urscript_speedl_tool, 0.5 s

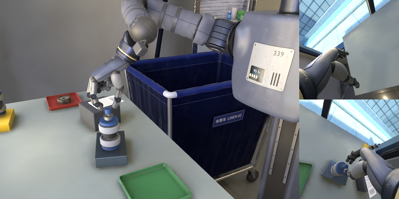R -118 291 656, 0 100 0, -99 0 -13, 23, tips 15 28 124, 24 66 125, 6 66 125, -10 40 63, -21 38 58. L 219 236 212, 0 100 0, 85 0 52, 96, tips 15 12 123, 21 -106 124, 4 -106 125, -13 -107 122, -28 -104 102. Base. Camera 465, 0 39 92, 100 1 0

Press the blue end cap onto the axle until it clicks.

speedl(in_tool([-0.001, 0.000, -0.009, 0.00, 0.00, 0.00]), a=5) # right
rq_move(197) # right
set_thumb([0.001, 0.004, 0.000]) # right
set_index([0.000, -0.003, 0.000]) # right
set_middle([0.000, -0.002, 0.000]) # right
set_ring([0.000, 0.000, 0.005]) # right
set_little([-0.001, 0.001, 0.003]) # right
speedl(in_tool([0.000, 0.000, 0.000, 0.00, 0.00, 0.00]), a=5) # left
rq_move(0) # left
set_thumb([0.000, 0.000, 0.000]) # left
set_index([0.000, 0.000, 0.000]) # left
set_middle([0.000, 0.000, 0.000]) # left
set_ring([0.000, 0.000, 0.000]) # left
set_little([0.000, 0.000, 0.000]) # left
set_base([0.000, 0.000, 0.000])
